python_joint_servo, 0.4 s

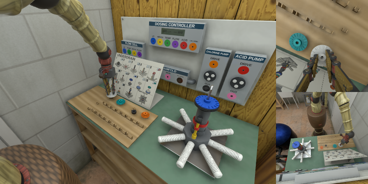R joints -15 40 31 66 0 42 -2, 698 181 69, 1 0 -100, -29 96 0, 22. Torso joints 289. Base. Camera 113 -348 571, 73 39 -56, 45 -89 -3
arm.servo_j([-0.261, 0.697, 0.538, 1.158, 0.005, 0.731, -0.038])
arm.gripper.move(0.022)
torso.move(0.289)
base.move(0.000, 0.000, 0.000)

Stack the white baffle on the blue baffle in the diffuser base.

arm.servo_j([-0.136, 0.522, 0.558, 1.295, -0.002, 0.752, -0.002])
arm.gripper.move(0.014)
